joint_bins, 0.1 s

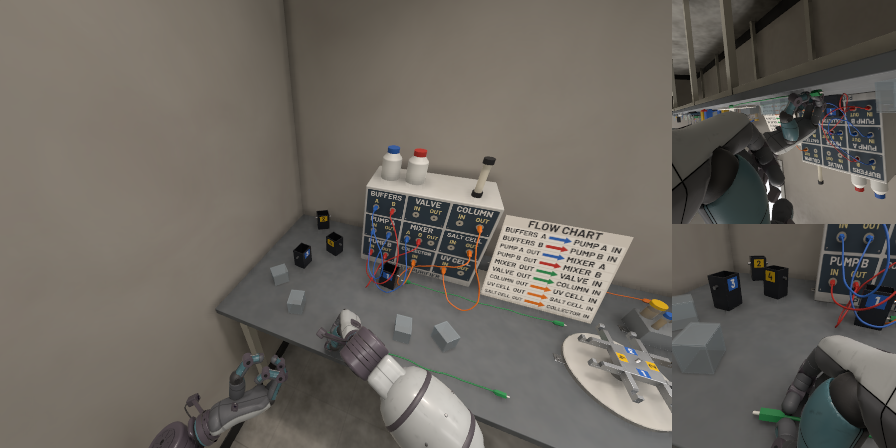R joints 19 23 -37 114 -3 -68 80, 580 -20 798, 17 45 -88, 91 -42 -3, 0, tips 25 44 133, 27 72 135, 9 54 93. L joints -9 21 -3 108 -49 57 -78, 463 134 935, 56 -42 71, -1 86 51, 7, tips 24 -39 133, 26 -77 135, 9 -54 93. Torso joints 542. Base. Camera 149 -6 1537, 82 -6 -58, -7 -100 0

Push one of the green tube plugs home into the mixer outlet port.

128 128 128 128 128 128 128 0 128 129 129 128 127 129 128 128 128 128 128 128 128 128 128 128 15 128 128 128 128 128 128 128 128 128 128 128 128 128
